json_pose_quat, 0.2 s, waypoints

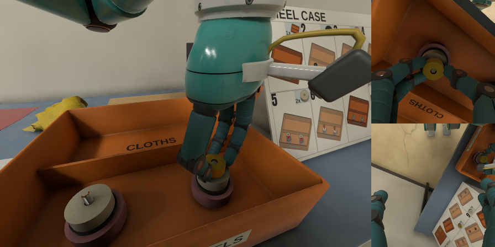R 293 -83 343, 0 0 -100, 0 100 0, 126, tips 0 -75 146, 12 74 147, -12 74 147. L 292 131 70, 4 2 -100, -100 -7 -4, 22, tips 0 22 146, 12 -18 147, -12 -16 147. Base. Head 45 30. Camera 172 64 201, 61 61 -50, 71 -71 0
{"right": {"position": [0.293, -0.083, 0.343], "rotation": [0.000, -0.001, -1.000, 0.000], "gripper": 0.126, "thumb": [0.000, -0.075, 0.146], "index": [0.012, 0.074, 0.147], "middle": [-0.012, 0.074, 0.147]}, "left": {"position": [0.292, 0.131, 0.070], "rotation": [0.020, -0.731, 0.682, -0.007], "gripper": 0.022, "thumb": [0.000, 0.022, 0.146], "index": [0.012, -0.018, 0.147], "middle": [-0.012, -0.016, 0.147]}, "base": [0.000, 0.000, 0.000], "head": [0.786, 0.523]}

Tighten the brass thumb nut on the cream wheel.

{"left": {"rotation": [0.023, -0.605, 0.796, -0.006], "gripper": 0.006, "thumb": [0.000, 0.017, 0.144], "index": [0.012, -0.013, 0.146], "middle": [-0.012, -0.012, 0.146]}}
